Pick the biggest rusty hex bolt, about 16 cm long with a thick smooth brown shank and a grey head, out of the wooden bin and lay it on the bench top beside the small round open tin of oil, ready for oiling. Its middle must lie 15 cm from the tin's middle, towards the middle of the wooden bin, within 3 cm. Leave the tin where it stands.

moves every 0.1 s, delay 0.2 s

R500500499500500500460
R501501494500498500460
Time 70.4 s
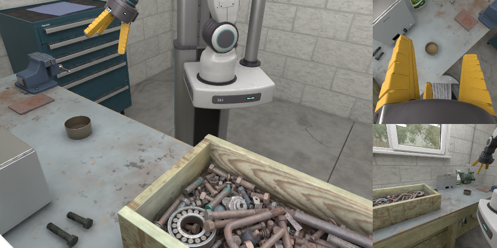C533 R434573479442580484461490592101e523489504

R503502487501495501460
R506503477501491502500
R509504468501488504500
R512505461502485504460
R515506457502483504460
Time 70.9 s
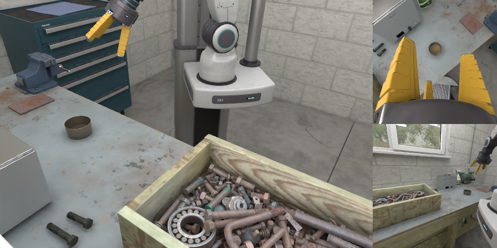C533 R436575469442578477448487585084e523489503

R517506455501483505460
R518507455501483505465
R520508456501483505500
R521508456501483505500
R523509457501483505500
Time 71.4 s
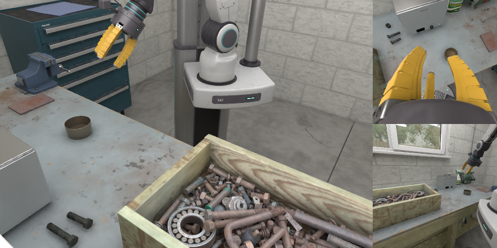C533 R444578449444574463428479566046e520490499

R526510457501482506500
R528510458500482506500
R529510459500483505500
R530511459500483505500
R532512460500483506500
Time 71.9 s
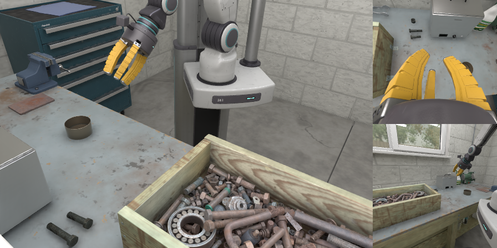C533 R458584425452569446413468537038e517491492

R534513461500483506500
R536513462500483506500
R538514464500483506500
R540515465500483506500
R542515466499483506500
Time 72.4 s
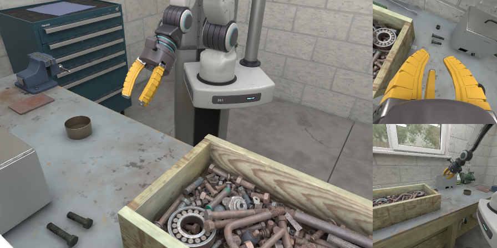C533 R474590408462565434410458511038e515495479

R543516468499483506500
R544516470499484505500
R544516471499484505500
R545516473499484506500
R546517475499484505500
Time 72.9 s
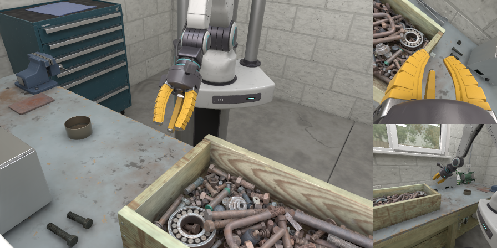C533 R495599391477561424416449485038e518501464

R546517477499485505500
R544516479498486505500
R537513484498489504500
R528509489499492502500
R517505494499495501500
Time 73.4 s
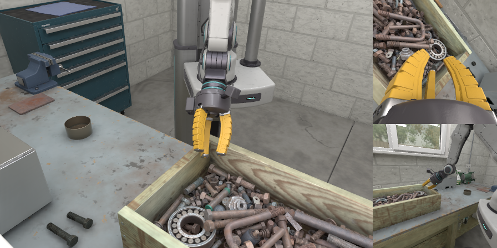C533 R517607380491558419428440465038e525509451

R508503498
hold
hold
R500500499
R500506494501499500500
R501513488503499501500
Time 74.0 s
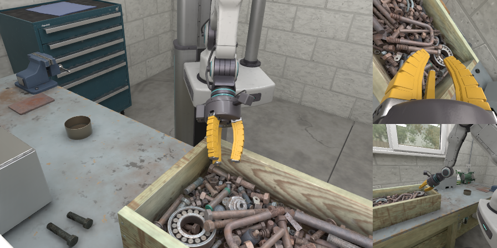C533 R522609378494557418430439463038e527511449

R501522481504498501500
R501527475504498502500
R501529472503498501500
R500527473502499501500
R499522477
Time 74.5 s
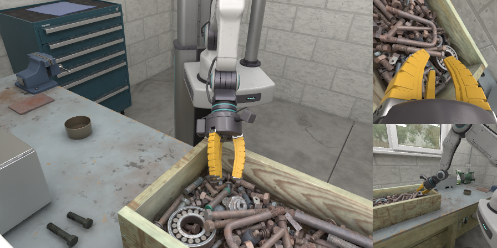C533 R522619369495562421432440457038e527521439

R499516481501500500500
R499511486
R499508491
R499506493
R499505494
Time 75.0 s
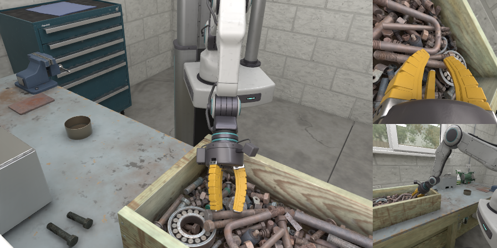C533 R522629358496563423433441455038e527531433

R499503496
hold
hold
R500502499499500500468
hold
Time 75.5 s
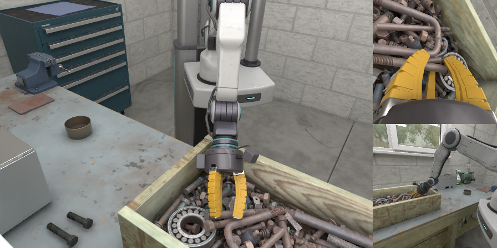C533 R522630356495564423433441455037e526532432

hold
hold
hold
R500502498
hold
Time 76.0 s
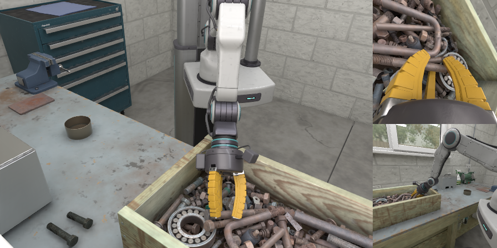C533 R522630356495564423433441455029e526532432

hold
hold
hold
hold
hold
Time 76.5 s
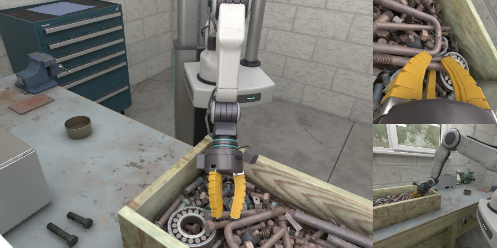C533 R522631356495563423433441455025e526532432

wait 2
R500500498
R500495500
R500489502
R499481505
R498475508
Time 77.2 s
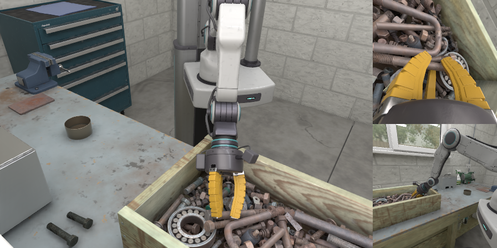C533 R522629356495563423433440455025e526531433

R496468510498502499500
R494463512498502500500
R491460513497502500500
R489461513497502500500
R489469510497502500500
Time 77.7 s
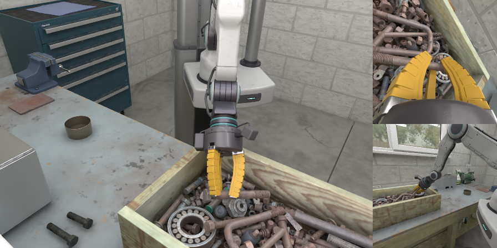C533 R520614361494561421433439458025e526517443

R491479506497502500500
R496489502
R499496501
hold
hold
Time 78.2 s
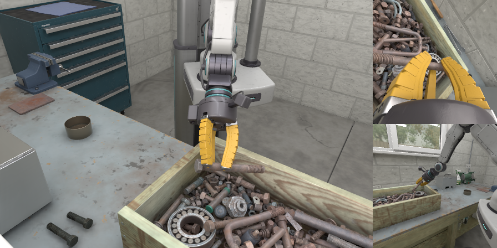C533 R516602365491557419432437463024e525511450

hold
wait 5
R492498503500502499500
R481497507500504499500
R469495512500506500500
R461494517500508500500
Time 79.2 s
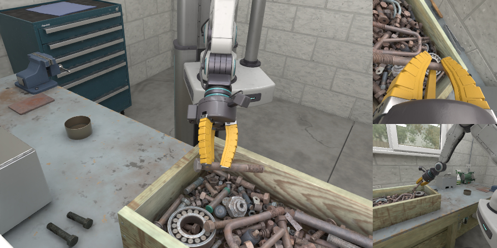C533 R513602366490557419431437465024e523510451

R455494520500510499500
R452494521499511500500
R451495523500511500500
R452496524501511500500
R453497526501511500500
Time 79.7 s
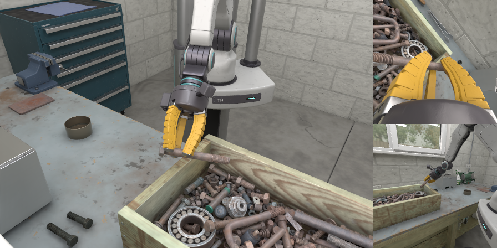C533 R491599376476557421426437477024e515507457

R453499528501511500500
R455501529502510500500
R456503531504510500500
R457505533506509500500
R459508534507509500500
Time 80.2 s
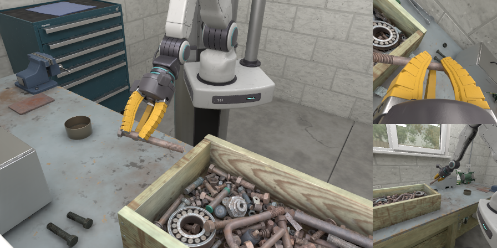C533 R466599390461559429423437490024e506505463

R462512535509508499500
R464516536511507498500
R466519537513505497500
R469521537515503495500
R472523535516502494500
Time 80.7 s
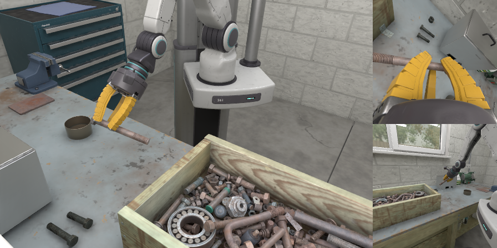C533 R444607411453572449420441490025e496506468

R474525534516500492500
R477526531516499491500
R480527529515498491500
R483528527514496490500
R486529523513496489500
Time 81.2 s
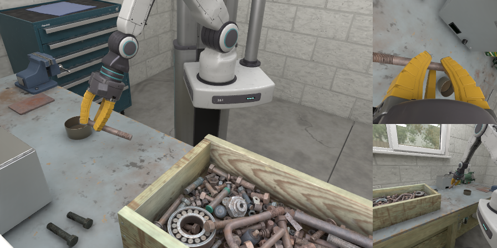C533 R431619427464589471413456476025e484513470

R489532519511495490500
R492535514509495491500
R496533508506496493500
R499529504504497496500
R501521501
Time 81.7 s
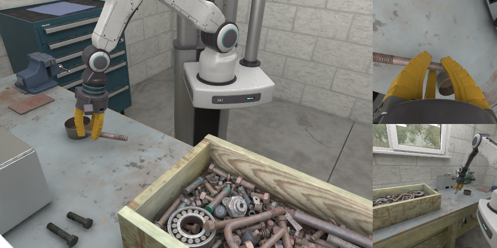C533 R425637438483598489410480461025e471528467

R501514500501500499500
R501509499
R501507499
R501503499
hold
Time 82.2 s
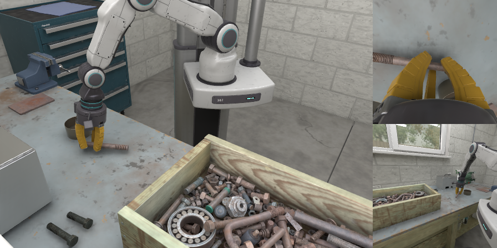C533 R424648439486599491410484459025e467535465

hold
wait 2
R502499499
R502498499
R502498499
hold
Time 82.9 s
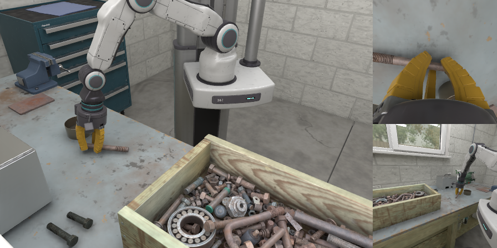C533 R425648439486599491410483459025e467535465

hold
hold
R501500500500500500524
hold
hold
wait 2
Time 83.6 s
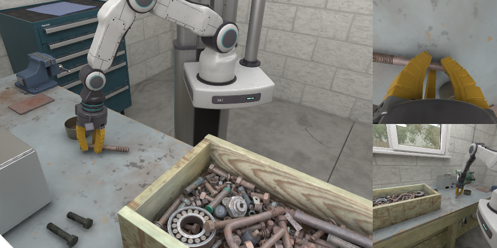C533 R425648439486599491410483459028e467535465

hold
hold
hold
R501496500
R501490500
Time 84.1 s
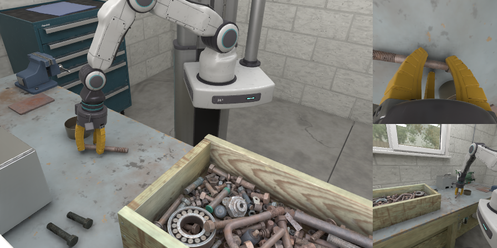C533 R425648439486599491410483459047e467535465

R501481500500500501540
R502473500499500501540
R505465502499500502540
R507458504498500504540
R509455505497500506540
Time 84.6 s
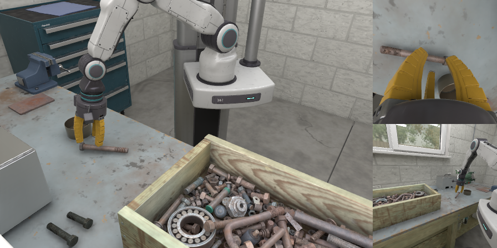C533 R426636439484598490411481459050e472526468

R512455507496500507540
R512462507496500507534
R510472506497500506500
R507483503498500503500
R503493501499500501500
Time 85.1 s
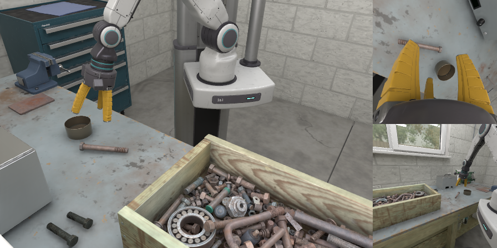C533 R431615443472594482414467461091e486508477

hold
hold
hold
hold
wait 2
R500501499
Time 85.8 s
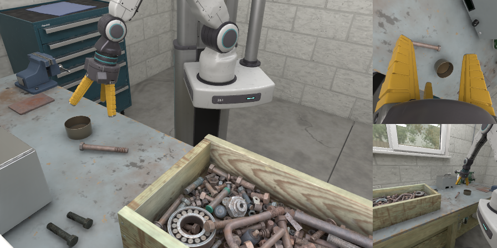C533 R432613443471594482414466461101e487506478

hold
hold
hold
hold
hold
hold
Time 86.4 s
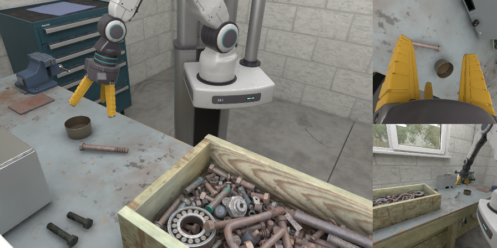C533 R432613443471594482414466461101e487507478

hold
hold
hold
hold
hold
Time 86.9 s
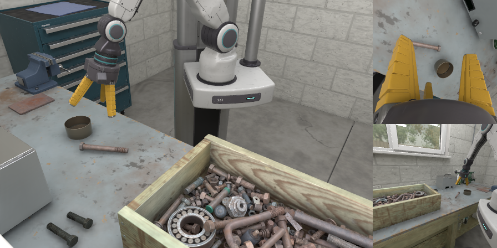C533 R432613443471594482414466461101e487507478

done
